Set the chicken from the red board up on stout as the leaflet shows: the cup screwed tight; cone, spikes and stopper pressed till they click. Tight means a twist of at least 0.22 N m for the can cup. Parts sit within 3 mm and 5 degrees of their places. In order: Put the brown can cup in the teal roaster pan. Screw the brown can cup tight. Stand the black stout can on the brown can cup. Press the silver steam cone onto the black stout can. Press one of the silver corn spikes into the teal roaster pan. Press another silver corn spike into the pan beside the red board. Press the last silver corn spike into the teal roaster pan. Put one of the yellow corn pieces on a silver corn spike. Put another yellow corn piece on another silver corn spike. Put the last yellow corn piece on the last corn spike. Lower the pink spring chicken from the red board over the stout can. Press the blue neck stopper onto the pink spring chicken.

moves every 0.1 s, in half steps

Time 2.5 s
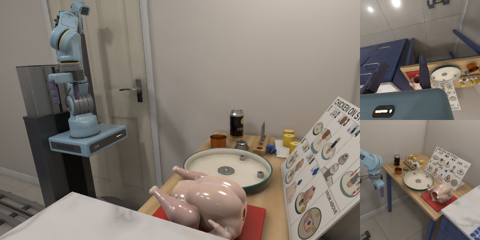C515 R404528450500600499543501590072e379451523

hold
B504500500
B515500500
B530499500
B544499500
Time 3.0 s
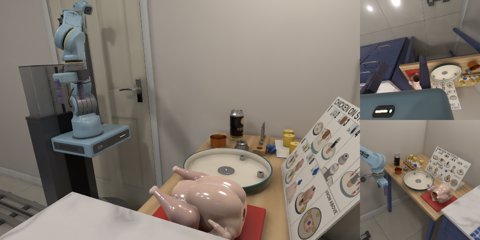C515 R412528446500600499543501590072e385450520

B553499500
B556499500
B554499500
B548499500
B537499500
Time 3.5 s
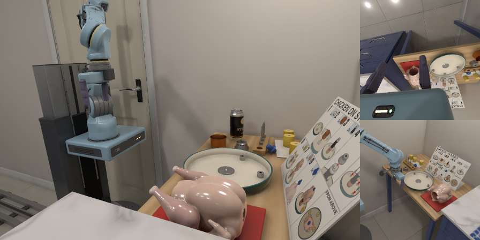C515 R438528434500600499543501591072e410451507

B521499500
hold
hold
hold
hold
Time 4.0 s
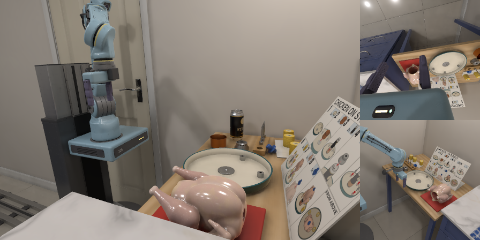C515 R440528432500600499543501590072e415450505

hold
hold
hold
R516510512500492500500
R535520527502484500494
R559532542502474500500
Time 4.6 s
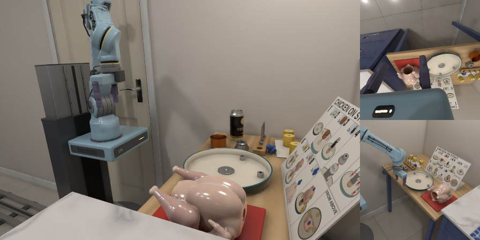C515 R445531436500600500535500594067e416451506

R575544554500468500490
R588552564500462500500
R592552566500458500496
R594552566500458498500
R594554568500458498495
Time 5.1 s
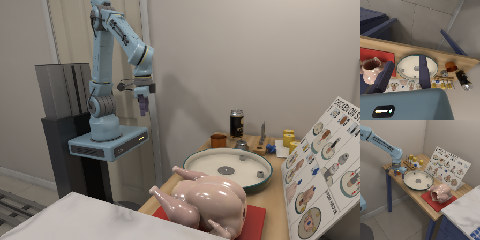C515 R470545453500600500498500600054e424452506

R594554568500458500500
R592554566500458500495
R594554566500458500500
R594554566500458500496
R592552566500458498500
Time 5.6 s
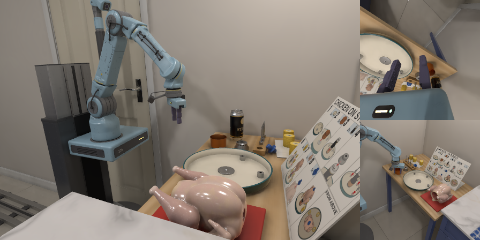C515 R496560472500600500458500591042e440458505

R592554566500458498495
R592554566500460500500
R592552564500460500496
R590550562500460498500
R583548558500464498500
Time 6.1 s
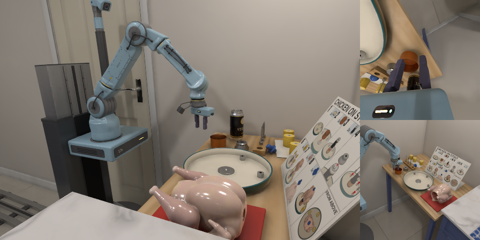C515 R521574490500600500427500568033e460469505

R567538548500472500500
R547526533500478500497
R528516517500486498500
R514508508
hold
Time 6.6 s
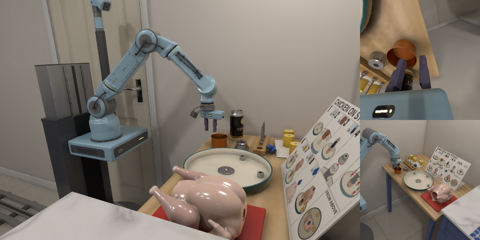C515 R531580496500600500418500557030e469477507

R500500500500500500500
hold
R500500500
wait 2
R510500512500502500500
R521498527500504500500
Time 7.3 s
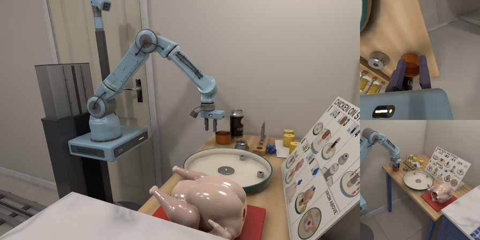C515 R532580497500600500418500558030e470477507

R533498541500508500500
R537498545500510500500
R533498541500508500500
R523498529500506500500
R512500514
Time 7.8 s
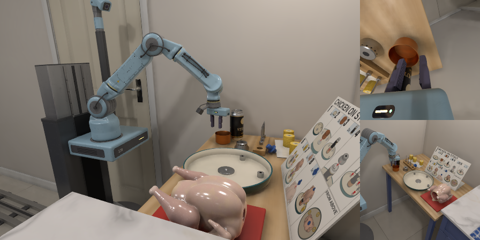C515 R540579507500600500423500563030e474481513

R506500508
R502500502
hold
hold
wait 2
R502512502500500500491
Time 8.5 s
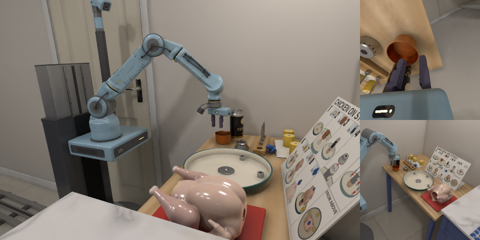C515 R541579508500600500423500563030e475481514

R504528504500502500486
R504544502e520522509
R504550500500500500497e524526507
R502544500e520524501
R502534498500500500495e514520496
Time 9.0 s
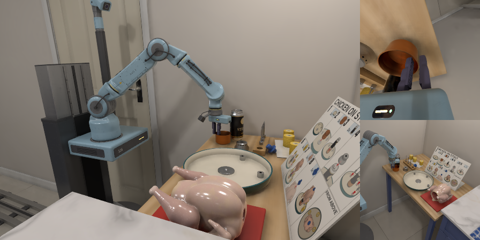C515 R542590509500600500423500564013e480487515

R504518496
R506506496
hold
hold
R500500500500500500493
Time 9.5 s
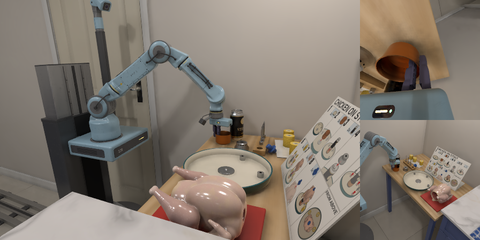C515 R543592508500600500423500564007e481489514

hold
hold
hold
R500500500
hold
hold
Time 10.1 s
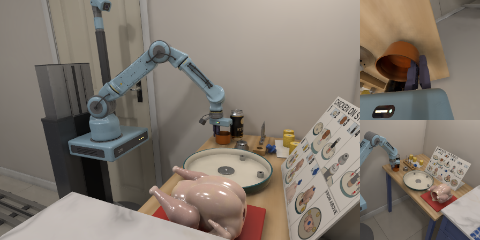C515 R543592508500600500423500564003e481489514

R500478498
R500454492500496500500
R501428468500482500500
R502422442500466500500
R504444414500454500500
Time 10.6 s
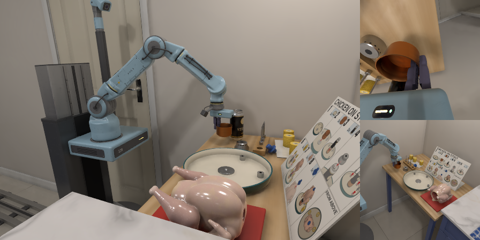C515 R543579501500600500415500553003e476483510

R505470394500448500500
R503490378502446500500
R503496374502446498500
R505500374500448498500
R505500372500450500500
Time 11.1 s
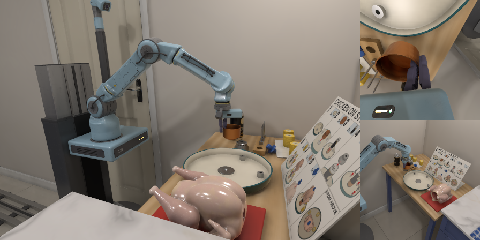C515 R544575469500600500400500506003e473489489

R503502368500448500500
R503502374500446498500
R503506388500448498500
R503512404500454498500
R502520430500468500500
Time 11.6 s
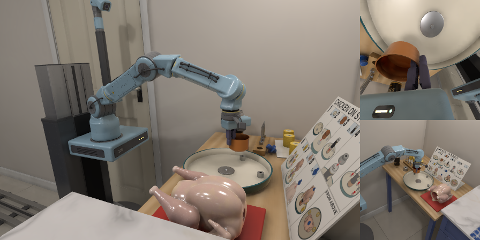C515 R544576437500600500408500460003e473505471

R501522450500480500500
R501518470500490500500
R500512488500494500500
hold
hold
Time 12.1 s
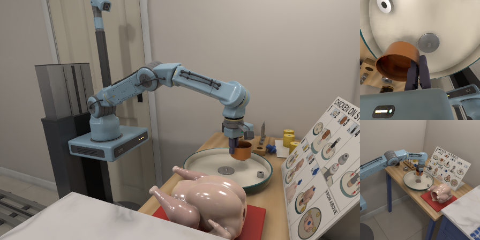C515 R544580430500600500413500450003e475513468

R500500500
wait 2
R488502496
R474504489
R458504481500502498500
R449504479
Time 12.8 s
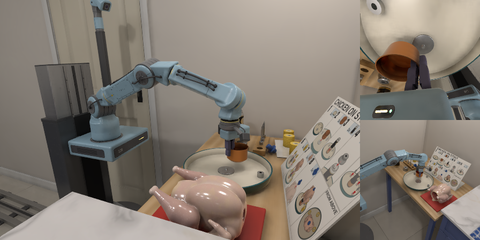C515 R539581427500600500413500451003e471509466

R450506481
R462508485
R478512489
R490516496
R496520500
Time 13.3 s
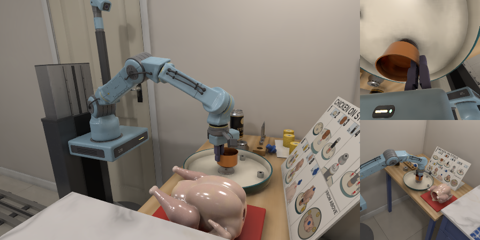C515 R530584424500600500413500451003e465504462

R498520500
hold
hold
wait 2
R500500500
R500504500
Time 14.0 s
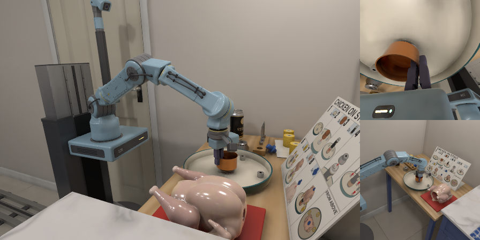C515 R530587424500600500413500451003e465505462

R500510500
R500512500
R500500500
hold
hold
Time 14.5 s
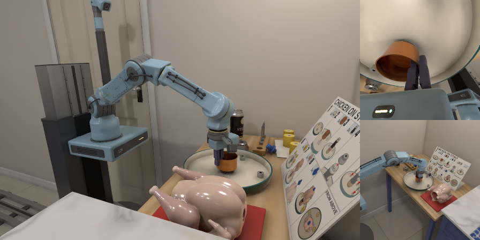C515 R530588424500600500413500451003e465506462

hold
hold
hold
R498500504500510500500
R498502508500522500500
R496502514500544500500
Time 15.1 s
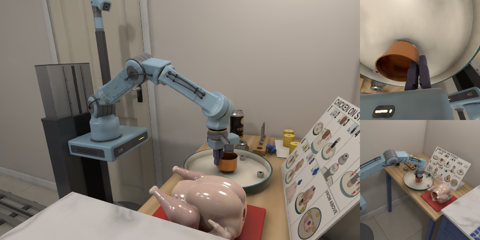C515 R530588425501600500407501462003e465505462

R493502520500564502500
R495502528500582502500
R501502532500594502500
R507502532500598502500
R511502530500600502500
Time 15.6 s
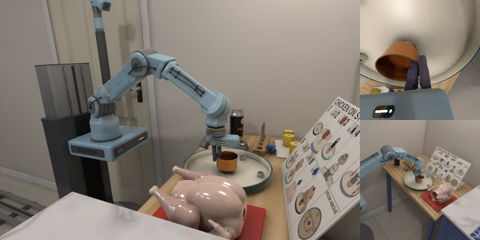C515 R530588432500600500410500543003e468500470

R517502528500600502500
R523502525500602500500
R528502519500600500500
R530502513500598500500
R532504507500600502500
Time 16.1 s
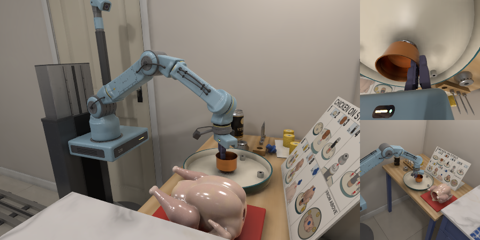C515 R537588437500600500482500598003e476501479

R534504503500602500500
R534504495500602500500
R532504489500600500500
R528504483500600500500
R525504479500598500500
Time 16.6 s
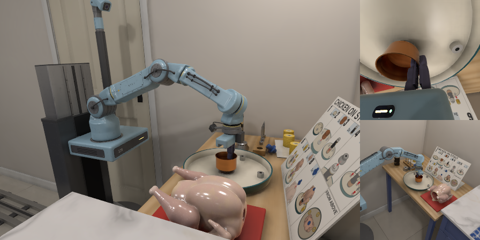C515 R545588435500600500571500571003e484511484

R521504471500600500500
R519504468498600500500
R511504466498598500500
R505504466498598500500
R499504464498600500500
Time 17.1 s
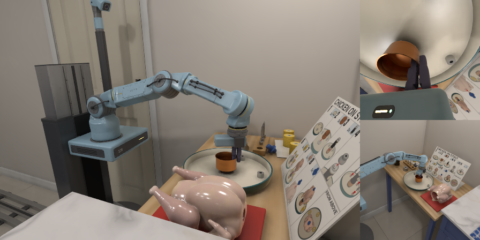C515 R547588427500600501599500484003e487523480

R495504466498600500500
R489504468498602500500
R483504472498600500500
R479504475498602502500
R475504479498602502500
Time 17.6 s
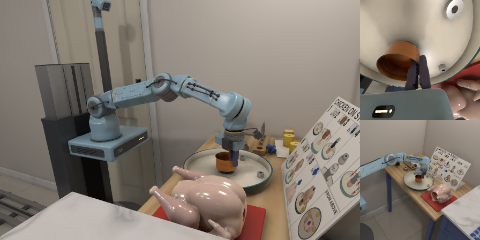C515 R542588420500600501544500410003e486526478

R470504485498602502500e507488522
R468504491498602502500
R468502499500602502500
R470502505500602502500
R472502511500600502500
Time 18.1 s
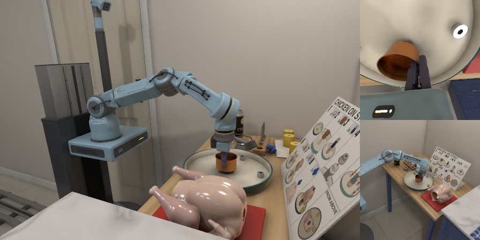C515 R534588420501600500452501412003e489521486

R474502517500600502500
R480502517500590502500
R486502518500578502500
R492502514500554502500
R496500508500534502500
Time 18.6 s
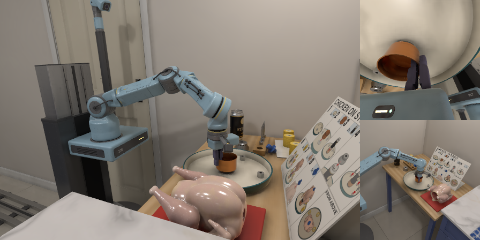C515 R529588425500600500408500462003e492520495

R500500504500516500500
hold
hold
R500500500
hold
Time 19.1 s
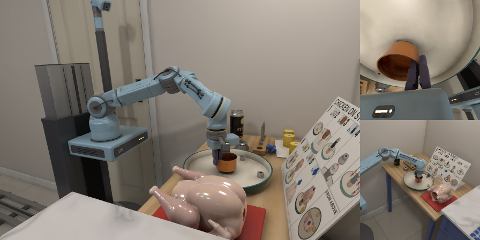C515 R529588425500600500406500466003e493520497

hold
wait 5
R500500500500500500510
R500500500500500500503
R502500498
hold
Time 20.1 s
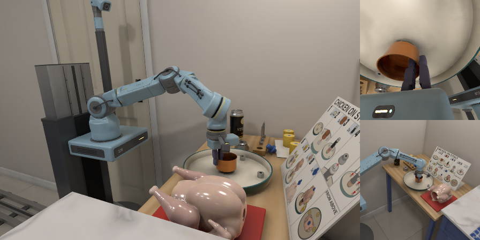C515 R529588425500600500406500466008e493520497

R502500498500500502507
R498500500
R494500498
R494500496500492500500
R498500492500484500500
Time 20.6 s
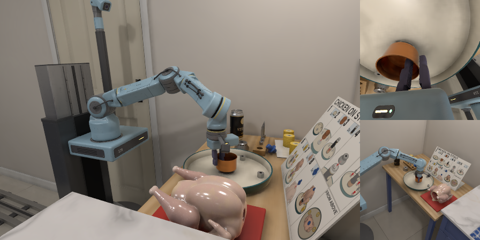C515 R529588425500600500407500464015e493520496

R504500488500466500500
R511500480502444500500
R519500476502422500500
R525502477500406498500
R531502481500396498500
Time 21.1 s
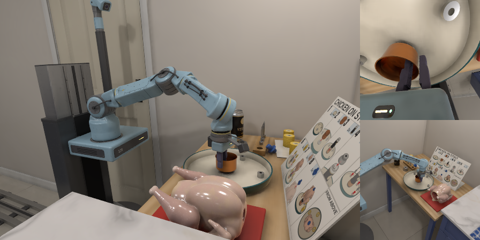C515 R532589420500600500443500418015e489520487

R534500485500394500500
R538500493500392500500
R540502503502392500500
R538502509502392500500
R536500517500392500500
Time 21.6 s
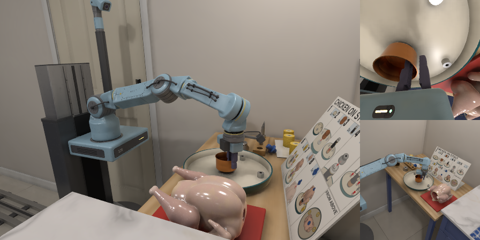C515 R543588419500600500541500409015e486528476

R529500525500394500500
R527500531502390500500
R519500533502394500500
R511500536500392498500
R505500540500392498500
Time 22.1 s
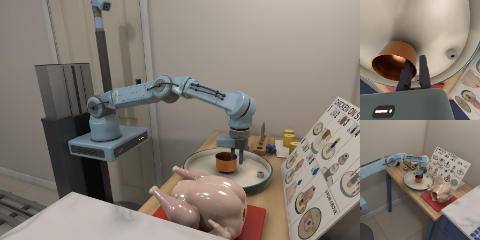C515 R549588427500600500599500486015e487526479

R497500540500390500500
R487500538500392500500e497446528
R479498535500392500500
R473500529500394500500
R469500521500392500500
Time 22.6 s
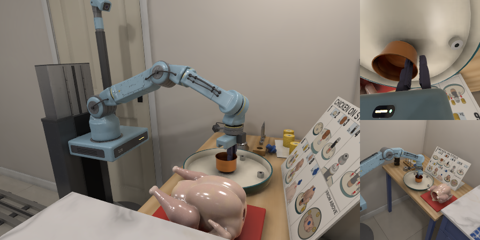C515 R545589436500600500563500577015e485511484

R464498517500390500500
R462498511502394500500
R460500501502392500500
R460500493500390500500
R464500485500392500500
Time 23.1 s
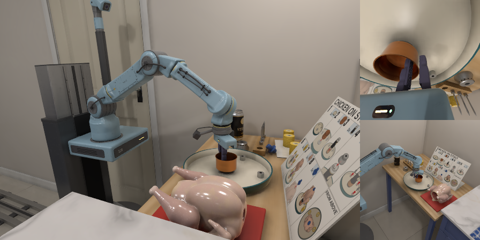C515 R535588438500600500466500594015e475500479

R469500479500392500500
R473500473502394498500
R479500469502394498500
R485500464500398500500
R493502464500402500500
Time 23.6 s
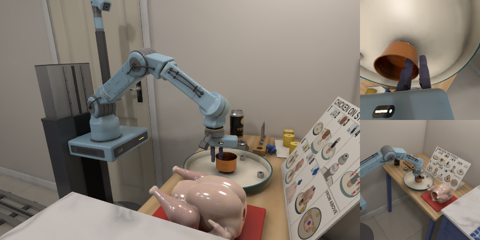C515 R528588431500600500402500522015e467500468

R499500468502408500500
R505500470502416500500e485530462
R507500476500432498500
R504502484500456498500
R506500494500474500493
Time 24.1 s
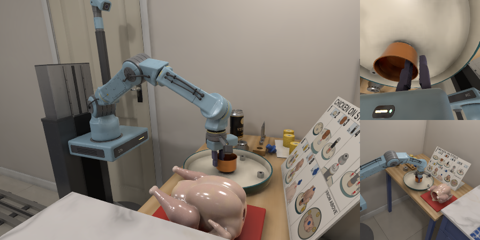C515 R528588423500600500411500455015e463506460

R510500500
R508500504500498500485
hold
hold
hold
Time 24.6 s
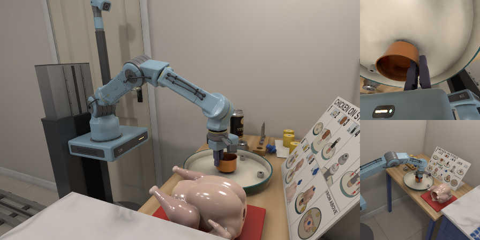C515 R530588424500600500413500450004e464507460

hold
hold
R500502506500518500500
R498502512500540500500
R495502520500562502500
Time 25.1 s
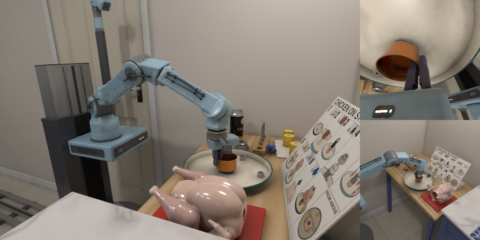C515 R529588425500600500405500468004e464505461

R497502526500580502500
R501502530500592502500
R507502532500598502500
R513502532500602502500
R519502531500604502500
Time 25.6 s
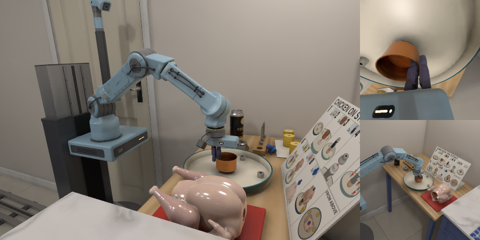C515 R530588433501600500415500552004e467500468

R525502525500604502500
R529502521500604502500
R534502515500606502500
R538502507500608502500
R538502501500606502500
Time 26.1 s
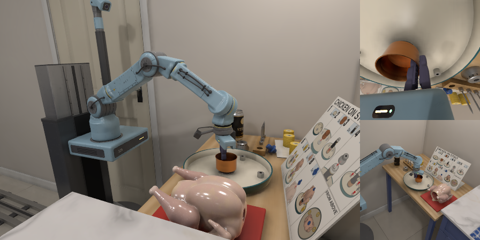C515 R538589438501600500497500600004e476502478

R536502493500604502500
R536502487500608502500
R533502481500606502500
R529502475500606502500
R523502471500604500500
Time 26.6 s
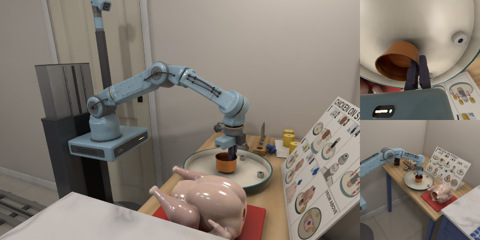C515 R546589434500600500583500556004e484513482

R517502466500604500500
R511502464500606500500
R505502462500606500500
R499502462498606500500
R491502464498606500500
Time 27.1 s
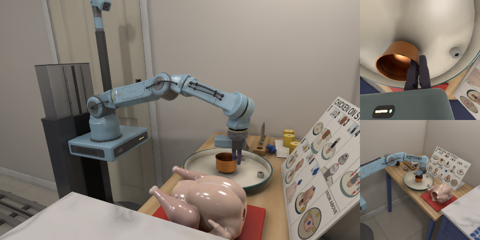C515 R547589425500600501592500462004e486525478

R485502468498608500500
R481502471498606502500
R475502477498606502500
R470502481498606502500
R470500489498600502500
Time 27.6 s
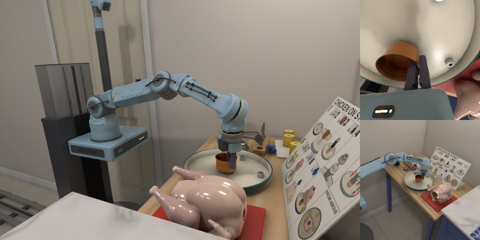C515 R540589419501600500520500402004e486524478

R472500495498588502500
R476500499500576502500
R480500501500566502500
R484500502500554502500
R488500504500544502500
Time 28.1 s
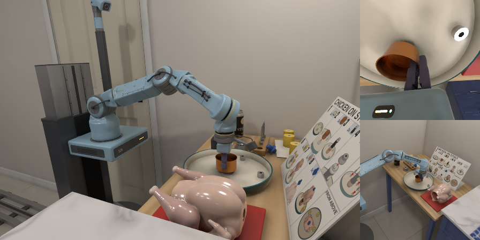C515 R534589420501600500461500408004e487519483

R490500504500536502500
R494500502500528502500
R494500502500524502500
R496500502500520502500
R496500502500518502500
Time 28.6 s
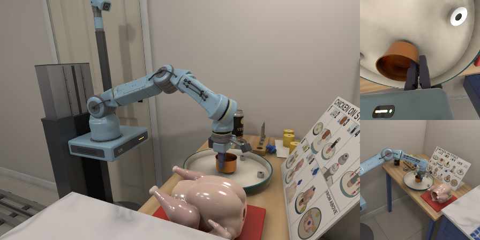C515 R533589421500600500442500419004e488518486

R498500502500516500500
R498500500500514500500
R498500500500514502500e506510510
R498500500500514502500
R498500502500516500500
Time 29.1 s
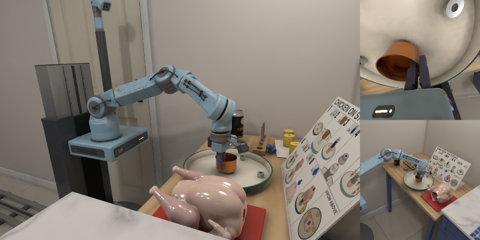C515 R532589422500600500433500426004e489519488

R498500502500516500500
R500500500500512500500
R500500500500508500500
R500500500500506500500
R500500500500506500500
